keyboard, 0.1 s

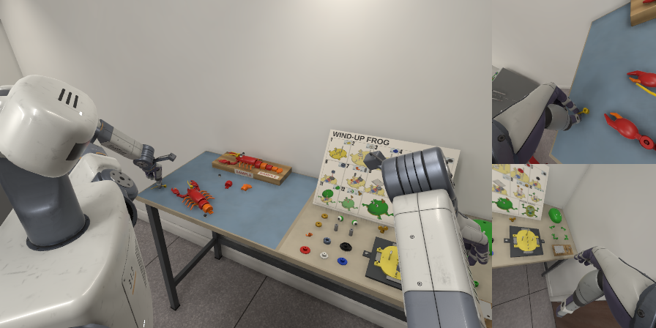R 314 396 364, 0 100 0, 96 0 29, 96, tips 15 -12 123, 21 106 124, 4 106 125, -13 107 122, -28 104 102. L -407 669 1069, 0 100 0, 17 0 -99, 0, tips 15 -40 125, 16 -56 126, 6 -44 74, -10 -40 66, -21 -39 59. Base. Camera 685, -2 48 88, 100 3 0

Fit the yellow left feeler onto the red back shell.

L> r3 middle 0 0 -1 ring 0 0 -1 little 1 0 -1
